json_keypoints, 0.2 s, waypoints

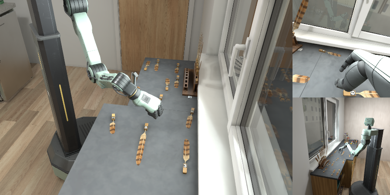R 238 -622 829, 32 21 -92, 55 -84 1, 16, tips 19 32 149, 20 81 151, 8 52 89, -13 49 80. Base. Camera -317 -1499 1643, 41 71 -57, 87 -49 1
{"arm": {"points": [198.9, -646.5, 940.2, 227.7, -607.0, 829.1, 247.3, -636.8, 829.4], "thumb": [19.2, 31.9, 149.0], "index": [20.2, 81.0, 150.6], "middle": [8.0, 52.3, 89.5], "ring": [-13.4, 48.9, 79.6]}, "base": [0.0, 0.0, 0.000]}

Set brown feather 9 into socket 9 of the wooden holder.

{"arm": {"points": [172.0, -662.8, 934.4, 180.8, -628.2, 818.4, 205.2, -654.5, 818.0], "thumb": [19.1, 32.0, 149.0], "index": [20.0, 80.8, 150.6], "middle": [7.9, 52.4, 89.7], "ring": [-13.4, 49.2, 78.9]}}
